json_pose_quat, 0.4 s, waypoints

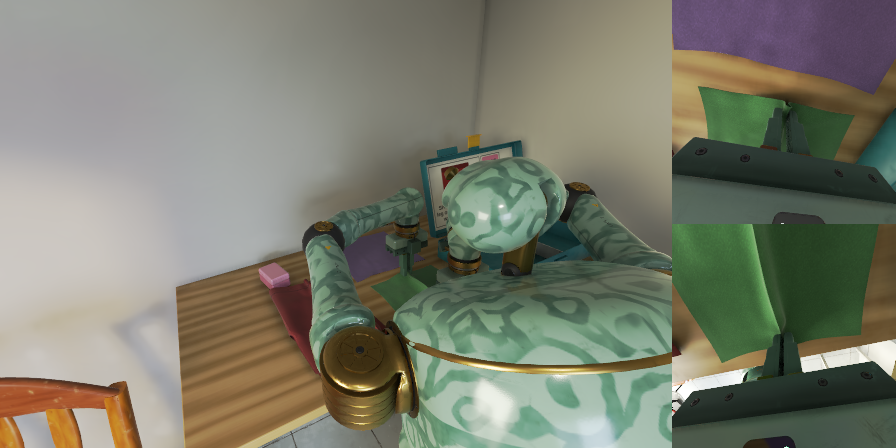R 417 -57 25, 0 0 -100, 25 -97 0, 3. L 624 -8 24, 0 0 -100, 24 -97 0, 8. Base. Camera -150 305 544, 91 -14 -40, -18 -98 -8
{"right": {"position": [0.417, -0.057, 0.025], "rotation": [0.000, 0.992, 0.127, 0.001], "gripper": 0.003}, "left": {"position": [0.624, -0.008, 0.024], "rotation": [0.001, 0.993, 0.119, 0.001], "gripper": 0.008}, "base": [0.000, 0.000, 0.000]}

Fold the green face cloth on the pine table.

{"right": {"position": [0.419, -0.063, 0.061], "gripper": 0.006}, "left": {"position": [0.625, -0.014, 0.061], "gripper": 0.005}}
